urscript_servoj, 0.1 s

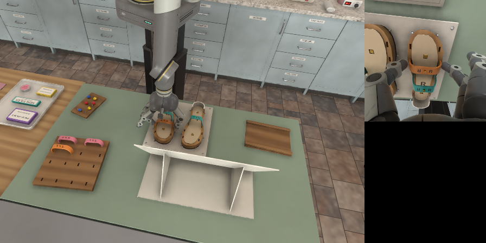R joints -50 53 -5 122 34 8 77, 346 287 64, 0 0 -100, 38 -93 0, 79, tips 0 -54 176, 30 101 174, 0 48 178, -30 101 173. Torso joints 958. Base. Camera 919 664 847, -59 -30 -75, -51 86 6
servoj([-0.8655, 0.9175, -0.0830, 2.1357, 0.5991, 0.1338, 1.3375])
rq_move(123)
set_thumb([0.000, -0.054, 0.176])
set_index([0.030, 0.101, 0.174])
set_middle([0.000, 0.048, 0.178])
set_ring([-0.030, 0.101, 0.173])
set_torso([0.958])
set_base([0.000, 0.000, 0.0000])

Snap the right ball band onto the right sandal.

servoj([-0.8863, 0.8629, -0.1111, 2.1619, 0.5850, 0.1741, 1.3325])
rq_move(175)
set_thumb([0.000, -0.045, 0.176])
set_index([0.030, 0.114, 0.166])
set_middle([0.000, 0.017, 0.172])
set_ring([-0.030, 0.114, 0.166])
set_base([0.000, 0.000, 0.0006])
